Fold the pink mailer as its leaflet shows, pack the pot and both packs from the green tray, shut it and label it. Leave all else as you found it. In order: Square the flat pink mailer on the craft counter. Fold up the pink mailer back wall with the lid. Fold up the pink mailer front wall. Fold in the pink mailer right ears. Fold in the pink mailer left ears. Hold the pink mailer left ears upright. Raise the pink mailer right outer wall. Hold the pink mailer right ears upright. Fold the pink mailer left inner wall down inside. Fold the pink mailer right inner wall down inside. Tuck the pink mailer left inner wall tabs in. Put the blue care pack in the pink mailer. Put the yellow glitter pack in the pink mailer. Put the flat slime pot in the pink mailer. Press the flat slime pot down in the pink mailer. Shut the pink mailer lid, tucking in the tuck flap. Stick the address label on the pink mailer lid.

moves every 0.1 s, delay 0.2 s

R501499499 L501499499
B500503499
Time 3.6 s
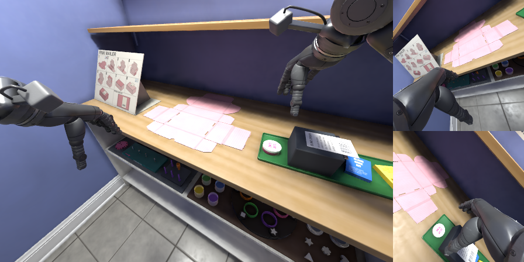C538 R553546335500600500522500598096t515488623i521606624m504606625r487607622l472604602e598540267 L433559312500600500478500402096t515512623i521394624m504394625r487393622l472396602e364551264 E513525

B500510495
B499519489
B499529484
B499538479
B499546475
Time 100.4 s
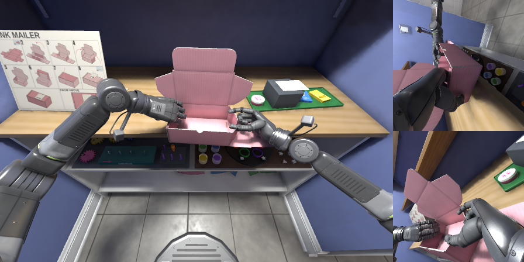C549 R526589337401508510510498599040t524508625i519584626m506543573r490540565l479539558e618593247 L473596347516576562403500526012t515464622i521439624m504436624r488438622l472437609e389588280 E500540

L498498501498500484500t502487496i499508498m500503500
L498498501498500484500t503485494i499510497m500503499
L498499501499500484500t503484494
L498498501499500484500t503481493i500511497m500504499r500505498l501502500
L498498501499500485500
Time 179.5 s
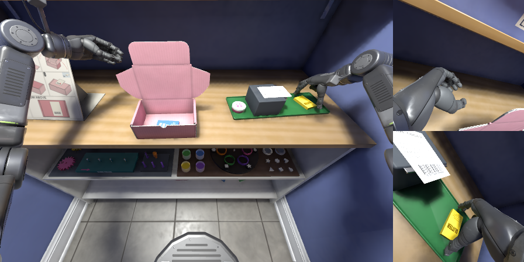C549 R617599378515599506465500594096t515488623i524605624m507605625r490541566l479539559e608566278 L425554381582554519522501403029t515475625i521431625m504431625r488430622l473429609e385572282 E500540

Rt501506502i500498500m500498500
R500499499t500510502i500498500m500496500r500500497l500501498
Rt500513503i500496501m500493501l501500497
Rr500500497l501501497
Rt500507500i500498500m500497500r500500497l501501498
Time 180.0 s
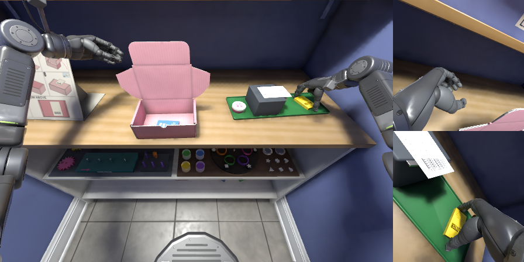C549 R617601378515599506465500594084t515499626i523597627m506600625r490541564l479539558e608567278 L425554381582554519523501403029t515475625i521431625m504431625r488430622l473429609e385573282 E500540

Rl500500498
Rm500499500r500500497l500500498
Rt501506500i500496500m500498500r500500497l500500498
Ri500496500l500501498
Rt501507501i500496500m500498500r499501497l500501498
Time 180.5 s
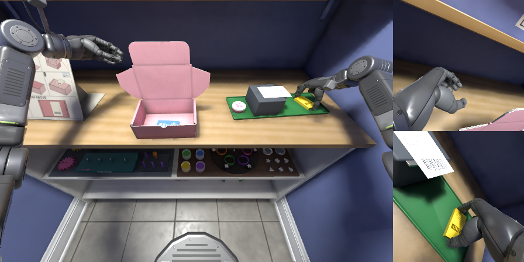C549 R617601378515599506465500594078t514502626i523596627m506595626r491540560l479540554e608567278 L425554381582554519523501403029t515475625i521431625m504431625r488430622l473429609e385573282 E500540

Rt501508501i500497500m500498500l500501498
Ri500497500
Ri500497499r500501499l500501499
R500498499
R500490499
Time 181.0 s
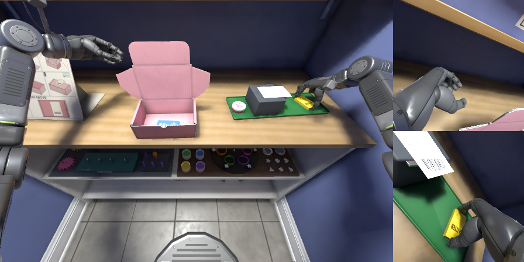C549 R617601378514599506465500594077t515502626i523595627m506594626r490541557l478541552e608567278 L425554381582554519522501403029t515475625i521431625m504431625r488430622l473429609e385573282 E500540

R499479499t500507500i500496500m500496500r500501499
R499464499
R499454499t500507500
R499448499t500508500i500495501m500495500
R499451499
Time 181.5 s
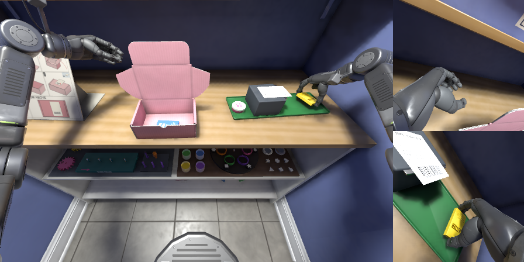C549 R617591378515599506465500594076t515504626i523595626m506595626r490542556l478542551e607561280 L425554381582554519522501403029t515475625i521431625m504431625r488430622l473429609e385572282 E500540

R499469499
R500487498
hold
R500499499
hold
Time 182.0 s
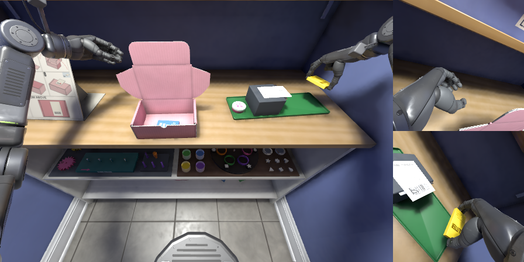C549 R617576378515599506465500594076t515503625i524594626m506594626r490543556l478542551e606554283 L425554381582554519523501403029t515475625i521431625m504431625r488430622l473429609e385573282 E500540

R485499494500496500500
R460499485500489500500e512512488
R441499477500483500500
R434499474500481500500
R433499474500481501500
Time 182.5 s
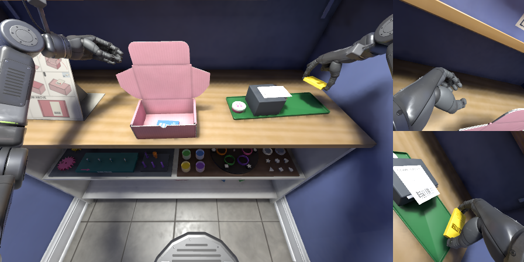C549 R607575374514599507456500590076t515503625i524594626m506594626r490543556l478542551e609558278 L425554381582554519522501403029t515475625i521431625m504431625r488430622l473429609e385572282 E500540

R432500474499481501500
R433500475499481500500
R432499475500481500500
R433499474500481501500e491505508
R434499474500481501500e488503511
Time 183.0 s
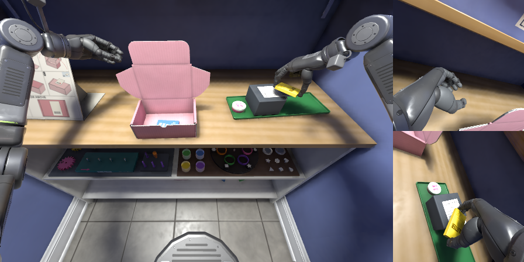C549 R573576362512599511429501570076t515503625i524594626m506594626r490543556l478542551e609564278 L425554381582554519522501403029t515475625i521431625m504431625r488430622l473429609e385572282 E500540

R434499475499481501500
R434500475499481501500
R434500476500481501500
R435499476500481500500
R436499478500483500500
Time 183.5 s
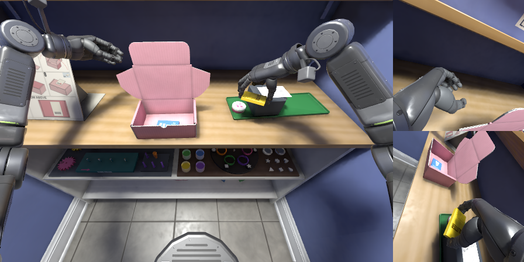C549 R538576350507599514409500542076t515503625i524594626m506594626r490543556l478542551e601567286 L425554382582554519523501403029t515475625i521431625m504431625r488430622l473429609e385573282 E500540

R435499482500484500500
R435499489500488501500e460497523
R434499495500492501500e455494522
R437499500500495501500e453493520
R435499501500496501500
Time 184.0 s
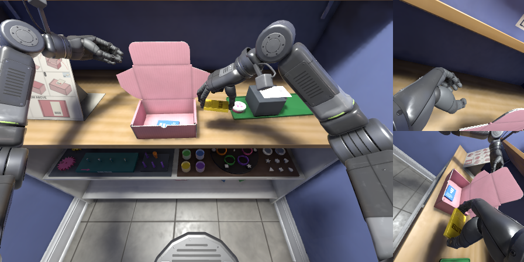C549 R505576341503599516401500517076t515503625i524594626m506594626r490543556l478542551e581566297 L425554381582554519523501403029t515475625i521431625m504431625r488430622l473429609e385572282 E500540

R438502502500496500500
R444506502501496500500
R455513503501497501500
R470523504501498501500
R485531504
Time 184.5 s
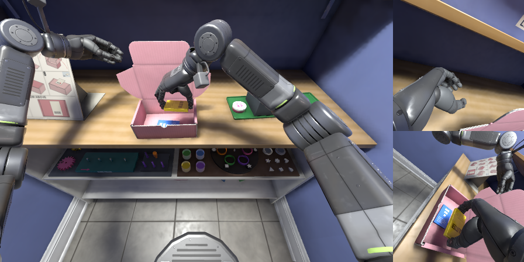C549 R473578343502599515400501509076t515503625i524594626m506594626r490543556l478542551e557563304 L425554381582554519523501403029t515475625i521431625m504431625r488430622l473429609e386572282 E500540

R496537503t500510500i500495500
R500534502
R501527501
R501515499t501510500m500494499
R501506499
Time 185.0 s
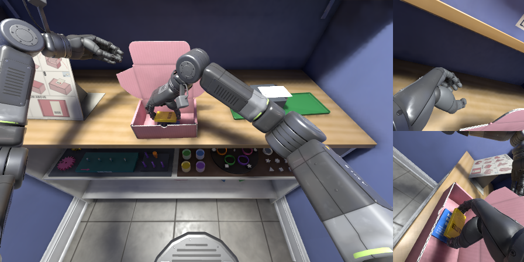C549 R467595345501599516400500508075t515504625i524594626m506594626r490543556l478542551e554572302 L425554381582554519522501403029t515475625i521431625m504431625r488430622l473429609e386572282 E500540

Rt501511500i499494500
hold
hold
hold
hold
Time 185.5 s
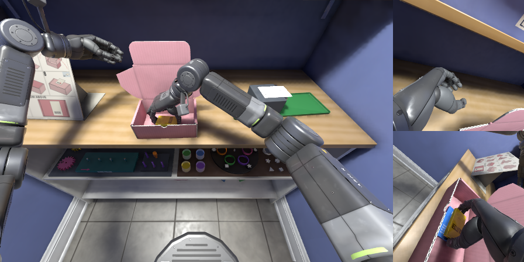C549 R467598345501599516400500508075t516503625i523593626m507593625r490543556l478542551e555574302 L425554381582554519523501403029t515475625i521431625m504431625r488430622l473429609e386572282 E500540

R503498499
hold
hold
Rt499512500i500494501
hold
hold
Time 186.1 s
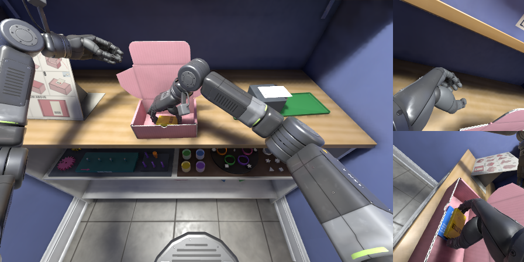C549 R467598345501599516400500508075t516503625i523593626m507593625r490543556l478542551e555574302 L425554381582554519523501403029t515475625i521431625m504431625r488430622l473429609e385572282 E500540

hold
hold
Rt500506500i500497500m500497500
Rt501500500i500501500m500499500
Rt500499500m500501500
Rt500499500i500502500m500502500
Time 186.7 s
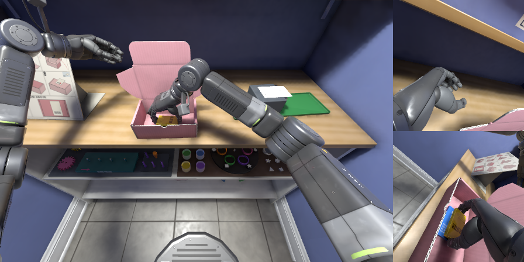C549 R467598345501599516400500508076t514503625i524593626m507594625r490543556l478542551e555574302 L425554381582554519522501403029t515475625i521431625m504431625r488430622l473429609e386572282 E500540

Rt500499500i500502500m500502500
hold
Rm500501500
Rt500498500i500499500r500500503l501498502
Rt500493500i500504500m500505500r500499503l501498503
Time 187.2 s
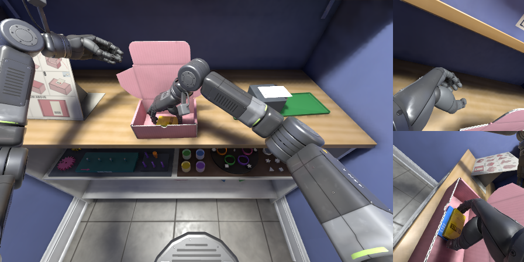C549 R467598345501599516400500508081t515501625i524596626m507596625r490543556l478542551e555574302 L425554381582554519522501403029t515475625i521431625m504431625r488430622l473429609e386572282 E500540

Rt500492500i500505500m500506500r500498507l501498506
Rr500500504l500499505
Rt500497500i500502500r500499503l500499503
R501497499r500500502l500500502
R501496499
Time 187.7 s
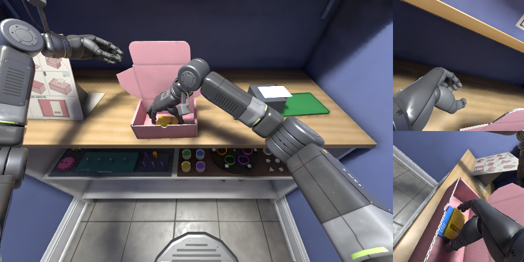C549 R467598345501599516400500508095t515492624i524602626m507602625r490541562l479539557e555574302 L425554381582554519523501403029t515475625i521431625m504431625r488430622l473429609e386572282 E500540

R502484498500501500500r500500502l500500502
R502464496500502500500r500500502e499478504
R507453494500502500500e503473505
R518457493500503500500r500499501e511478503
R536470494500503500500e526489499
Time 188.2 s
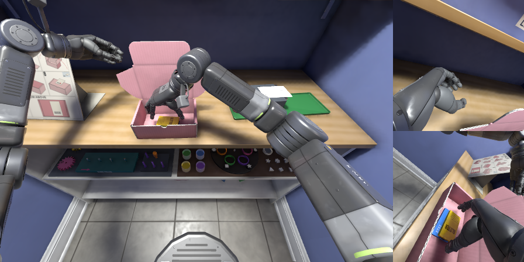C549 R468586344502599516400500510096t515492624i524602626m507602625r490541565l478539559e556567303 L425554381582554519522501403029t515475625i521431625m504431625r488430622l473429609e386572282 E500540

R553480495500503500500
R566489496500503500500
R570494495499503500500
R568496498499505500500
R562498502500507500500
